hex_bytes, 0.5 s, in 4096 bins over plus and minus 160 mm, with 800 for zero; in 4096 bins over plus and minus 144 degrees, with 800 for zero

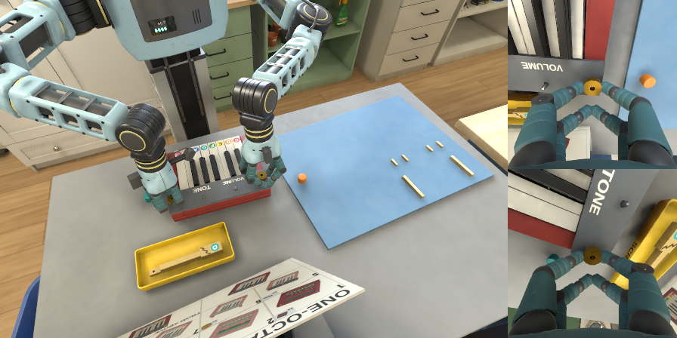R -233 561 350, -9 99 -7, 62 0 -79, 18, tips 18 -17 130, 19 18 130, -19 6 127, -19 -6 127. L 0 559 406, 6 99 -15, 94 0 35, 18, tips 19 17 131, 19 -17 130, -19 -6 127, -19 5 126. Base. Camera 630, -4 79 62, 100 5 0

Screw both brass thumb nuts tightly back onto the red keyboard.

8797357EB864800B77F8580080080080080080080080080080080080087773B7E78957FCB78F89800800800800800800800800800800800800800800800
